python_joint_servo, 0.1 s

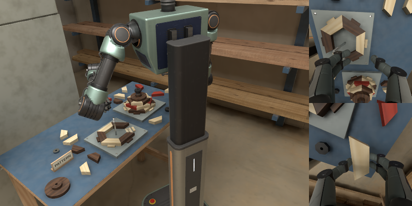R joints -4 -2 106 -2 -101 38, 395 -230 100, 1 -1 -100, 78 -63 1, 36, tips 0 -26 145, 12 27 147, -12 27 147. L joints -23 35 133 33 -103 -132, 291 314 181, 0 0 -100, 91 41 0, 48, tips 0 33 146, 12 -32 147, -12 -32 147. Torso joints 931. Base. Camera -916 583 883, 77 -39 -50, -48 -88 -6
right.servo_j([-0.072, -0.033, 1.853, -0.038, -1.770, 0.667])
right.gripper.move(0.036)
right.move_thumb(0.000, -0.026, 0.145)
right.move_index(0.012, 0.027, 0.147)
right.move_middle(-0.012, 0.027, 0.147)
left.servo_j([-0.393, 0.619, 2.317, 0.579, -1.803, -2.301])
left.gripper.move(0.048)
left.move_thumb(0.000, 0.033, 0.146)
left.move_index(0.012, -0.032, 0.147)
left.move_middle(-0.012, -0.032, 0.147)
torso.move(0.931)
base.move(0.000, 0.000, 0.000)

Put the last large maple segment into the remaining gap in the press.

right.servo_j([-0.068, -0.030, 1.860, -0.035, -1.783, 0.667])
right.gripper.move(0.021)
right.move_thumb(0.000, -0.018, 0.143)
right.move_index(0.012, 0.020, 0.145)
right.move_middle(-0.012, 0.020, 0.145)
